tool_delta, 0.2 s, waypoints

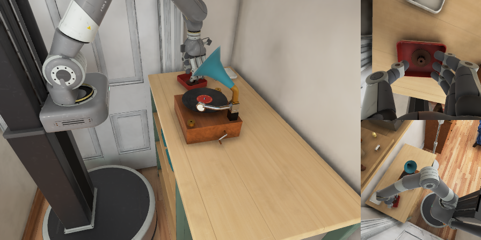R 63 492 995, 1 100 0, 51 0 -86, 60, tips 0 -43 176, 30 40 178, 0 40 178, -30 40 178. Base. Camera 550, 0 62 78, 100 -1 0

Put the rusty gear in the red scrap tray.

R492499462500500500501t500500500i500500500m500501500r500500500 B500500500
